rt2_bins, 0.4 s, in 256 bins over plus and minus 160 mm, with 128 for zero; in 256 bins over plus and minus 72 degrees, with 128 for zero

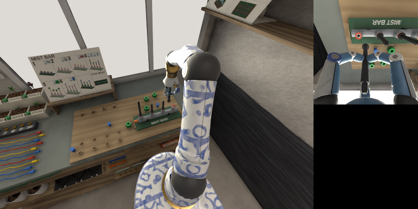R 540 -152 946, 0 0 -100, 50 87 0, 8, tips 0 -13 132, 10 6 131, -10 5 132. Base. Camera 14 125 1514, 62 -22 -75, -34 -94 0

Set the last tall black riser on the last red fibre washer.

0 110 110 133 128 128 128 255 128 128 128 128 128 128 128 128 128 128 128 128
